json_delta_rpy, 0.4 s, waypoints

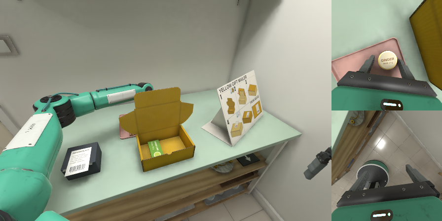R 487 -339 165, 0 0 -100, 0 -100 0, 110. L 700 292 32, 3 -31 -95, -99 -12 1, 71. Base. Head 21 34. Camera 138 31 538, 77 29 -57, 35 -94 0

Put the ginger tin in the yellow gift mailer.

{"right": {"position": {"x": 0.3, "y": 0.0, "z": 0.0}, "rotation": {"roll": 0.0, "pitch": -0.1, "yaw": 0.0}}, "left": {"position": {"x": -0.3, "y": 0.9, "z": -11.3}, "rotation": {"roll": 0.0, "pitch": -0.1, "yaw": 0.1}}}
